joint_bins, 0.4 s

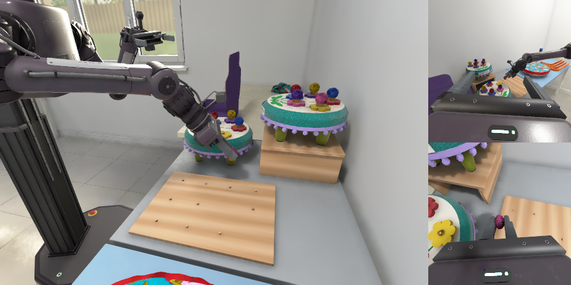R joints 72 59 -83 89 -42 -28 -71, 664 -321 112, 66 -3 -75, -5 -100 0, 19. L joints 15 25 18 140 -74 -4 -113, 445 91 402, 56 -83 -7, -83 -55 -12, 110. Torso joints 704. Base. Camera 564 -860 414, 8 89 -44, 99 -10 -2

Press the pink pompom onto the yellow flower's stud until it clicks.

149 120 137 148 91 125 148 33 127 128 128 128 128 128 127 255 129 128 128 128
